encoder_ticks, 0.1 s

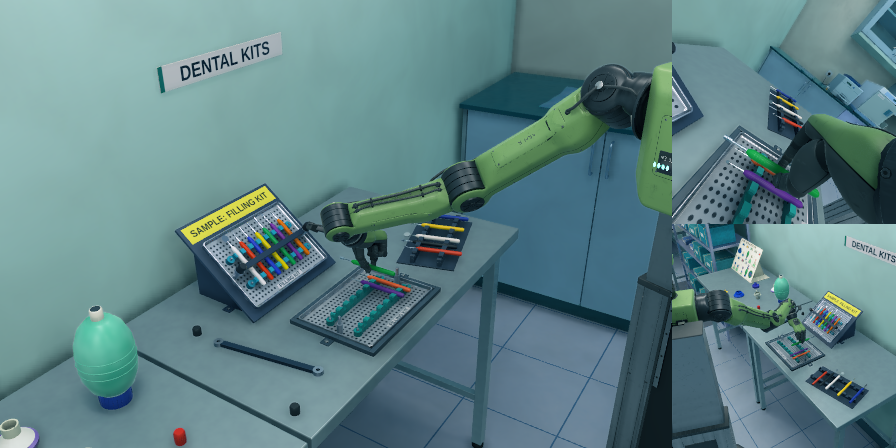R joints 31 39 42 -115 129, 346 -576 88, -16 -2 -99, -94 -29 16, 1, tips 15 35 124, 16 57 125, 7 45 63, -10 43 56. Torso joints 847. Base. Camera 1203 549 917, -50 -74 -45, -82 57 -4
2402,2493,2531,741,3519,1,15,35,124,16,57,125,7,45,63,-10,43,56,847,0,0,2048

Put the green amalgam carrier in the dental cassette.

2399,2495,2532,742,3518,0,16,46,120,18,46,122,7,45,63,-10,43,56,847,9,0,2071
